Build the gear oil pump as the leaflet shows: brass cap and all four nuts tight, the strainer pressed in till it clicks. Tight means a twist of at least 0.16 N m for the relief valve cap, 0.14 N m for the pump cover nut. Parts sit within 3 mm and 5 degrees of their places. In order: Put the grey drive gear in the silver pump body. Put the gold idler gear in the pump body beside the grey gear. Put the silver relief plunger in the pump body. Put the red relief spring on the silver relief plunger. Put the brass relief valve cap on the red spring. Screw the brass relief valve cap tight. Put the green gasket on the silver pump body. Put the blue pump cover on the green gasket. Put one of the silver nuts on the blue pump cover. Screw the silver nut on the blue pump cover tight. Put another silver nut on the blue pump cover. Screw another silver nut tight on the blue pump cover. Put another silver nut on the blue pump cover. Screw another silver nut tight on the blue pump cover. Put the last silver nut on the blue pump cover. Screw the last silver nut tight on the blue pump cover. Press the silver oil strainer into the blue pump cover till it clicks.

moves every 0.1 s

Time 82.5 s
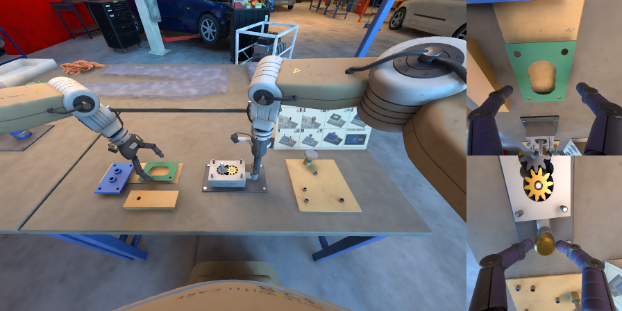C548 R519609335500600500515500599035t500474646i500526646e558524301 L425618342535594500501500600098t500558646i500443647e388534290 E500548

R501499499500476500500t500498500
R501499498500454500500
R501499498500445501500
R502498499500443501500
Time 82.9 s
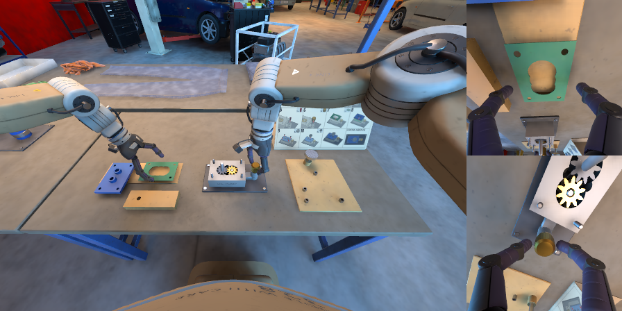C548 R519609335500600500460500591037t500473646i500526646e558522300 L425618342535594500501500600098t500558646i500443647e388534290 E500548

R502498499500443500500e494489496
R501499498501443500500
R501499499500442500500
R501499499500444500500
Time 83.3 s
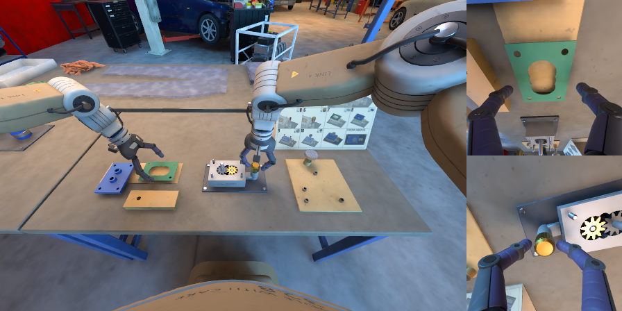C548 R519609335500600500402500517037t500473646i500526646e556517299 L425618342535594500501500600098t500558646i500443647e388534290 E500548

R501498499500443500500e497499499
R502498498500443500500e499503501
R501499499500443500500e500504501
R501499499500443500500e498503500
